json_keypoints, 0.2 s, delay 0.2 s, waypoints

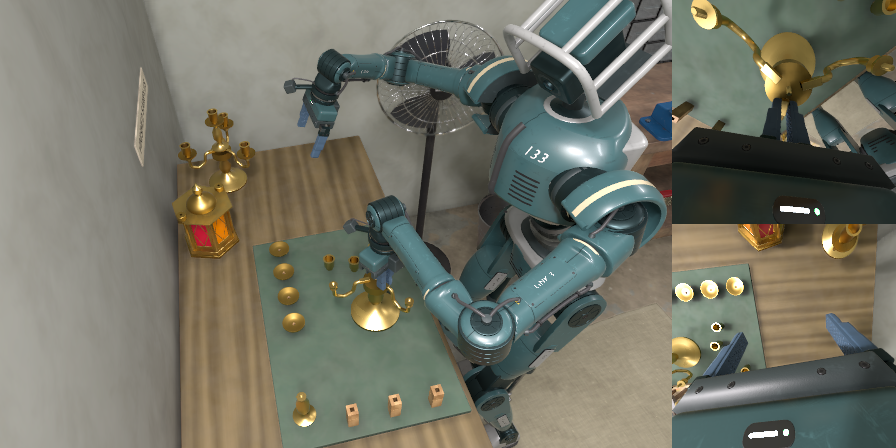R 496 -338 282, 33 -8 -94, 9 -99 11, 110. L 410 58 151, -2 3 -100, -87 -50 0, 9. Base. Camera 652 745 1081, -14 -69 -72, -97 23 -3
{"right": {"points": [455.8, -328.5, 395.2, 490.1, -273.7, 275.0, 501.4, -402.3, 289.9]}, "left": {"points": [412.3, 54.4, 271.3, 397.4, 50.4, 151.4, 422.7, 65.0, 151.3]}, "base": [0.0, 0.0, 0.000]}

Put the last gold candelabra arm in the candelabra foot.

{"right": {"points": [456.5, -328.9, 396.1, 489.9, -273.0, 276.2, 502.4, -401.7, 290.2]}, "left": {"points": [411.7, 53.1, 271.4, 390.2, 46.1, 151.4, 429.8, 69.2, 151.7]}, "base": [-0.6, 0.0, 0.000]}
